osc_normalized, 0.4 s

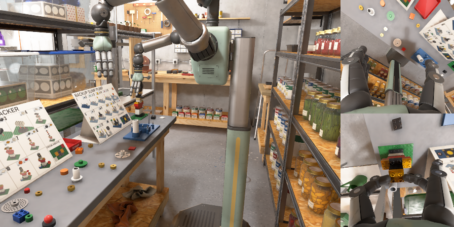R 597 -320 180, 1 2 -100, 4 100 2, 25, tips 0 -23 130, 23 84 143, 0 19 131, -23 78 145. L 464 387 398, 0 -1 -100, 54 -84 0, 126, tips 0 76 145, 23 -74 147, 0 -74 147, -23 -74 147. Base. Camera -95 1378 502, 25 -94 -25, -97 -26 1

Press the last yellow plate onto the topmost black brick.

[-0.007, -0.012, -0.079, -0.003, 0.010, -0.001, 0.84, 0.000, 0.000, 0.000, 0.000, 0.000, 0.000, 0.000, 0.000, 0.000, 0.000, 0.000, 0.000, -0.001, 0.002, 0.000, 0.000, 0.000, 0.000, -1.00, 0.000, 0.000, 0.000, 0.000, 0.000, 0.000, 0.000, 0.000, 0.000, 0.000, 0.000, 0.000, 0.000, 0.000, 0.000]
